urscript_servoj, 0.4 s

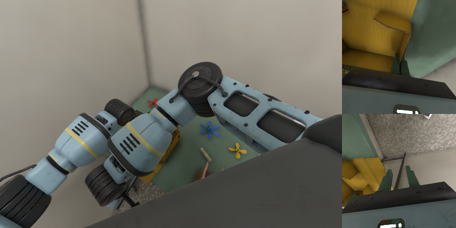R joints 99 -6 -119 100 68 -73 75, 332 50 17, 19 -10 -98, -61 77 -20, 36. L joints 70 5 -67 70 48 -69 4, 548 -58 31, 24 -32 -92, 79 61 -1, 1. Torso joints 478. Base. Head -21 50. Camera 135 -28 596, 61 -23 -76, -36 -93 0
servoj([1.7296, -0.0971, -2.0798, 1.7417, 1.1840, -1.2804, 1.3014]) # right
rq_move(171) # right
servoj([1.2155, 0.0859, -1.1716, 1.2190, 0.8390, -1.1990, 0.0737]) # left
rq_move(253) # left
set_torso([0.478])
set_base([0.000, 0.000, 0.0000])
set_head([-0.3643, 0.8650])

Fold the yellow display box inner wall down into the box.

servoj([1.7032, -0.0854, -2.1010, 1.7162, 1.1546, -1.2547, 1.2843]) # right
servoj([1.2137, 0.0853, -1.1720, 1.2150, 0.8387, -1.1946, 0.0718]) # left
rq_move(254) # left
set_base([0.000, 0.000, 0.0002])
